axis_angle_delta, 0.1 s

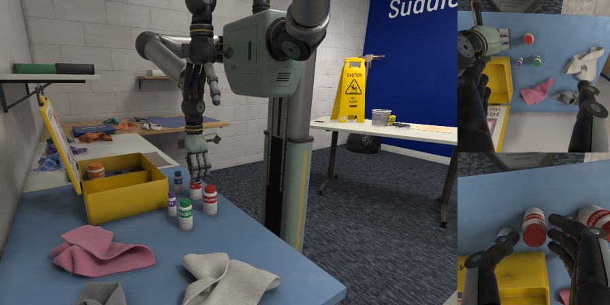R 353 62 89, 0 0 -100, -2 100 0, 40, tips 0 -30 145, 23 29 146, 0 28 147, -23 28 147. L 379 203 362, -1 1 -100, 0 100 1, 126, tips 0 76 145, 23 -74 147, 0 -74 147, -23 -74 147. Base. Camera 670 853 412, -48 -83 -28, -87 49 1

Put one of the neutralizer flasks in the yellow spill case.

right position: 0.0 0.0 0.0; gripper: 3.1; thumb: 0.0 0.5 0.0; index: 0.0 -0.5 0.0; middle: 0.0 -0.5 0.0; ring: 0.0 -0.5 0.0
left position: 0.0 0.0 0.0
base: 0.0 0.0 0.0
